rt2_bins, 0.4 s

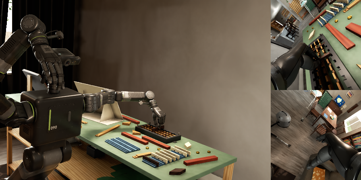R 420 -272 1363, 0 0 -100, 100 0 0, 96, tips 15 -12 123, 21 106 124, 4 106 125, -13 107 122, -28 104 102. L 123 773 924, 6 5 -100, -100 6 -6, 0, tips 16 -36 124, 16 -55 126, 6 -44 70, -10 -40 63, -21 -40 56. Base. Camera 1371 -877 1572, -66 73 -19, 73 68 7

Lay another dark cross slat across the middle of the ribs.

0 128 128 128 128 128 128 0 128 128 128 128 128 128 128 128 128 128 128 128 128 128 128 127 127 125 122 129 128 255 128 128 128 128 128 128 128 128 128 128 128 128 128 128 128 128 128 128
